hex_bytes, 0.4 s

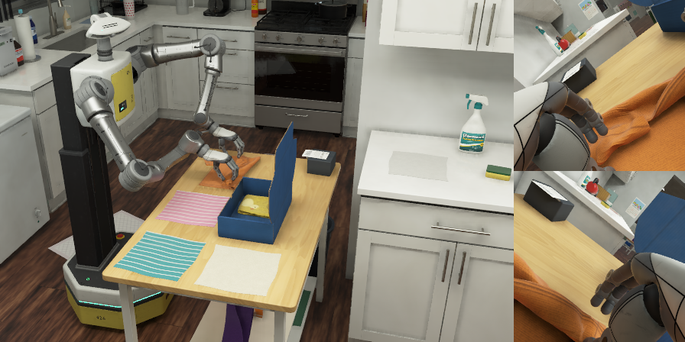R -125 1200 2324, 30 95 -8, 92 -31 -23, 38, tips 14 24 134, 25 78 135, 6 77 136, -11 78 132. L -112 1200 2543, 26 96 -7, -93 27 24, 38, tips 14 -23 134, 25 -78 135, 6 -78 136, -11 -78 131. Base. Camera 1245, 0 45 89, 100 0 0

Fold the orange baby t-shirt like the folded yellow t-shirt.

8017736EE8A67FC7FAA348008008008008008008008008008008008007F988B7047648137F9A19800800800800800800800800800800800800800800800
